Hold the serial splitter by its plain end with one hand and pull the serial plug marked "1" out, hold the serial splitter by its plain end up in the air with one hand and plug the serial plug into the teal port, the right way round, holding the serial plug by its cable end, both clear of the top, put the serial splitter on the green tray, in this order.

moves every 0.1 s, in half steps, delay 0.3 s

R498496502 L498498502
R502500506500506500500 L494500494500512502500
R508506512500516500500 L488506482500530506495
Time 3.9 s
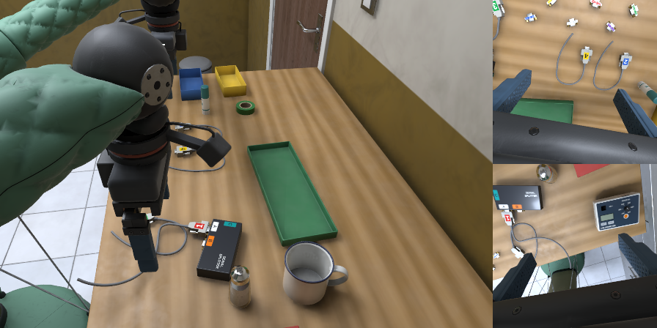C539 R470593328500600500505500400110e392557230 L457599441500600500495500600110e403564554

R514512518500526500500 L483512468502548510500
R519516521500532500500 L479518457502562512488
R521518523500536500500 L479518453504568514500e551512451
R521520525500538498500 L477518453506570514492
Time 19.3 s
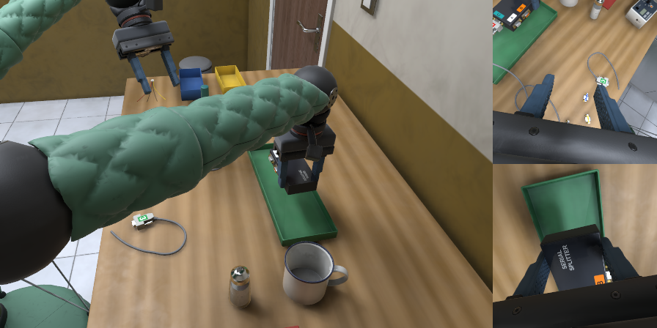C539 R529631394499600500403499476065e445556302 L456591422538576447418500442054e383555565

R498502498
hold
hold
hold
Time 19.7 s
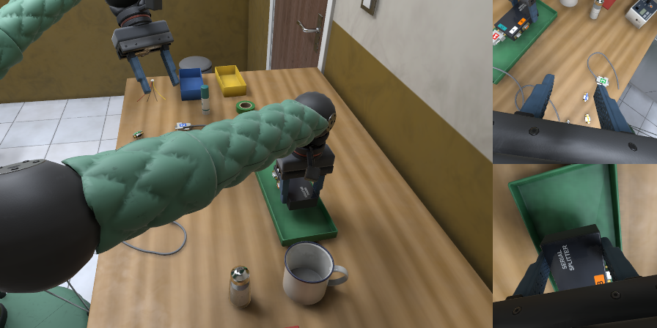C539 R531646396500600500402500479065e447562304 L456591422538576447418500442054e382555565

hold
R498496496 L498496494
L498496494
R498496496
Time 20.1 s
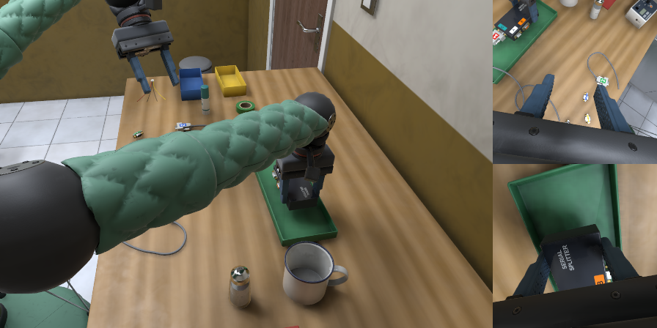C539 R531645396500600500402500479065e447562303 L456591423538576447418500442054e382555565

L498498496
hold
hold
R496504496
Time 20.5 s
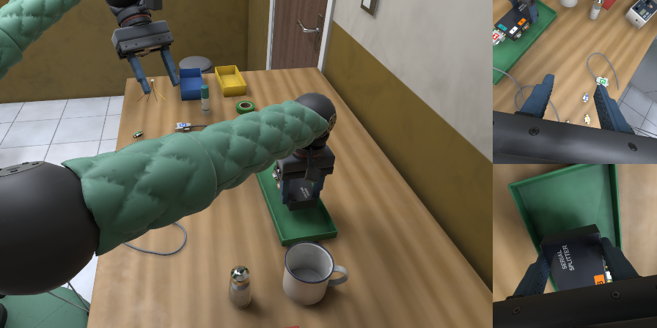C539 R531645396500600500402500479065e447562303 L456591422538576447418500442054e383555565

R494514494
R494524494
R496524496
R496520498
R498516498e510518516
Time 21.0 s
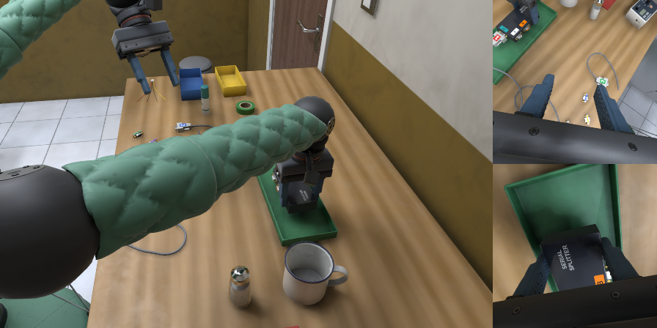C539 R531648395500600500402500479065e447563303 L456591422538576447418500442054e383555565

R498510498
R498504498
hold
hold
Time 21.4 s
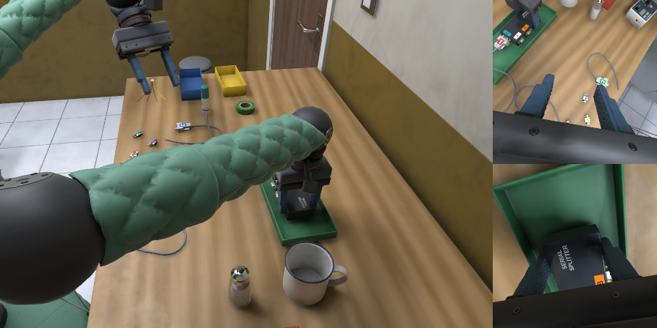C539 R531653395500600500402500480065e448565303 L456591422538576447418500442054e383555565

hold
R498500498500500500513
hold
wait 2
R498480500
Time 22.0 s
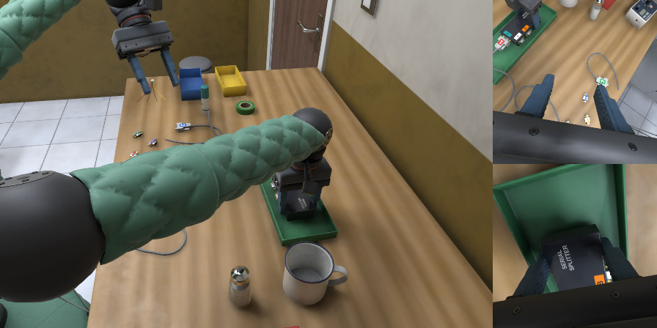C539 R531653395500600499402500480065e448565303 L456591422538576447418500442054e383555565

R496450500
R490420498500500498503
R478400497
R458394499500500500518e480454493
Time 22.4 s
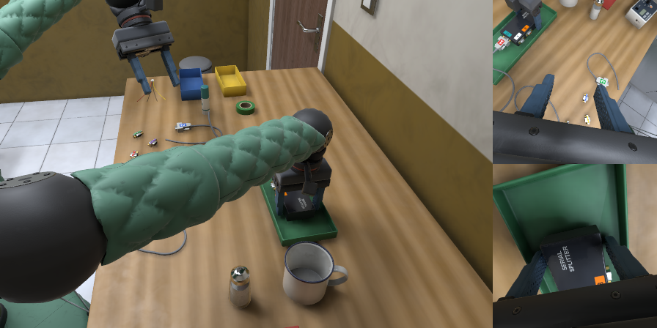C539 R531653395500600499402500479078e448565303 L456591422537576447418500442054e383555565

R434404500e476450487
R426418500500500500511
R432436498
R454460497
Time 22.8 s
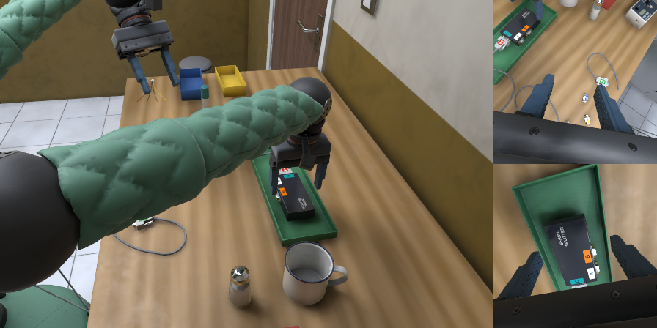C539 R528637395501600500402501480091e444556300 L456591422538576447418500442054e383555565

R478482497 L500498498
hold
R498498498
hold
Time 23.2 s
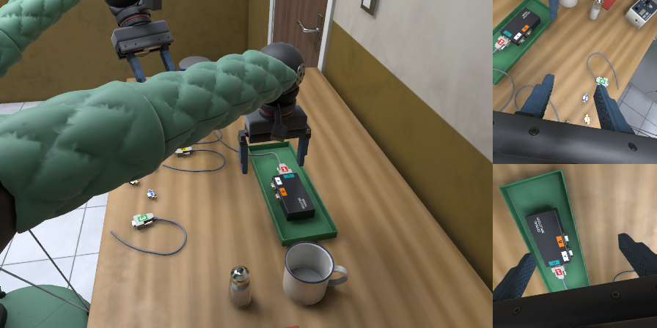C539 R513621395501600499402501479110e438547294 L456591422538576447418500442054e383555565

hold
hold
hold
hold
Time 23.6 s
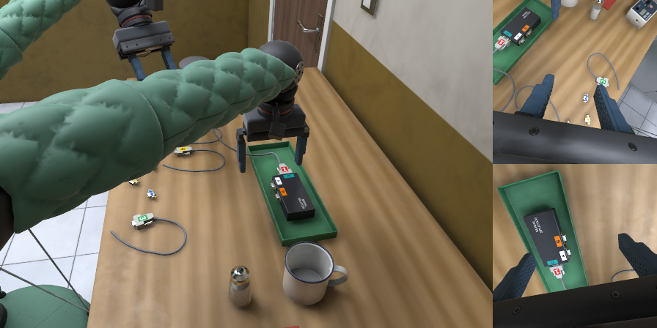C539 R513621395501600499402501480110e438547294 L457591422537576447418500442054e383555565

hold
hold
hold
hold
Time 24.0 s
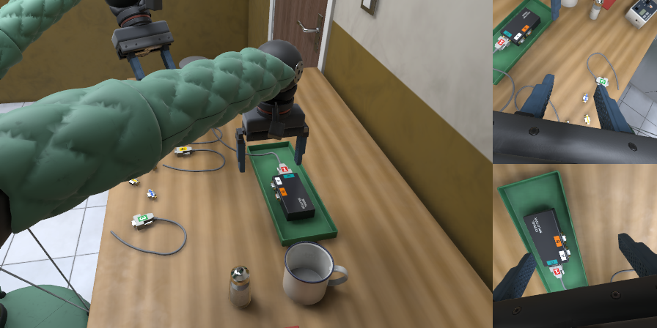C539 R513621395501600499402501480110e438547294 L456591422538576447418500442054e383555565

hold
hold
hold
hold
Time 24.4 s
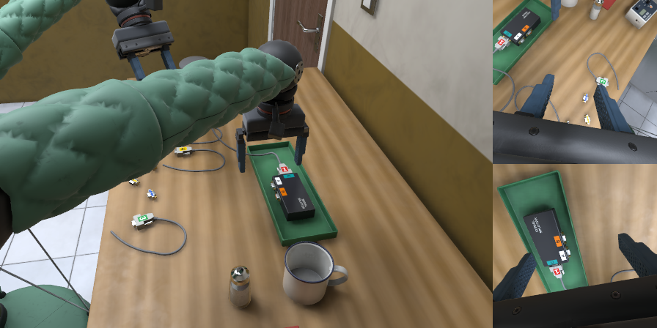C539 R513621395501600499402501479110e438547294 L456591422538576447418500442054e383555565

hold
hold
hold
hold
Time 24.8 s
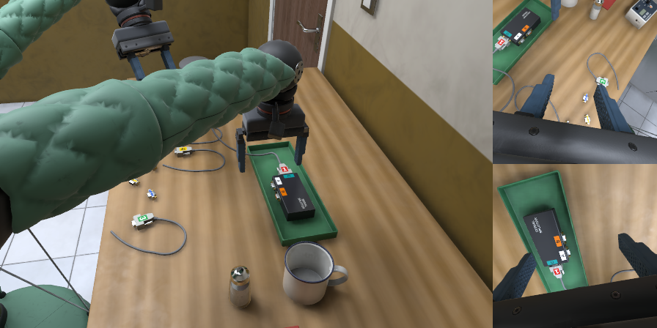C539 R513621395501600499402501479110e438547294 L456591422538576447418500442054e383555565

done
